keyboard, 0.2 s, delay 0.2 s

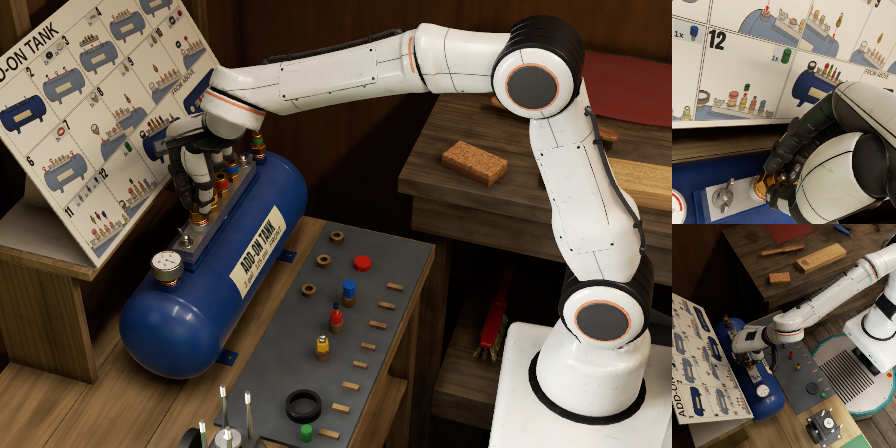R -215 995 1295, 0 100 0, -49 0 87, 7, tips 19 51 177, 34 78 178, 8 81 178, -14 61 79, -31 59 72. Base. Camera 1263, 0 63 78, 100 -1 0

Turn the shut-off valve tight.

> e9 x7 thumb 1 0 0
